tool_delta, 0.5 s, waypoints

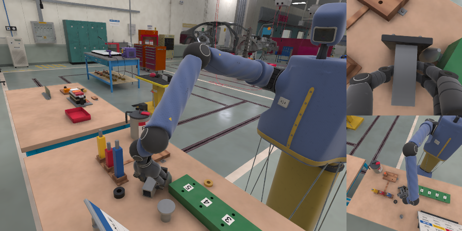R -66 621 699, 12 90 42, 96 0 -27, 39, tips 0 -30 176, 15 32 178, -15 32 178. Base. Camera 657, 2 39 92, 100 -5 0

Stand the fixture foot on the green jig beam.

R504495493500495500485t500531487i500474491m500474492 B500500500
